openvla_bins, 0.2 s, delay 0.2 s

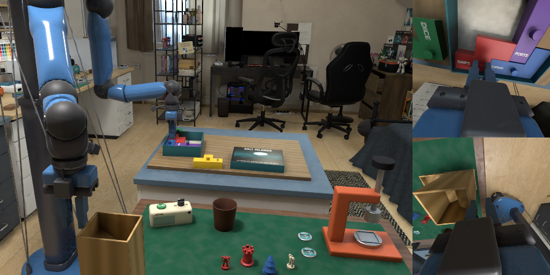R -280 176 732, -5 94 35, -100 -6 2, 22. L -160 -12 1627, -2 94 33, -7 33 -94, 16. Base. Camera 592, 2 -94 -33

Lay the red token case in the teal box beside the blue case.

128 128 128 128 128 128 64 128 129 128 129 128 129 83 128 128 128
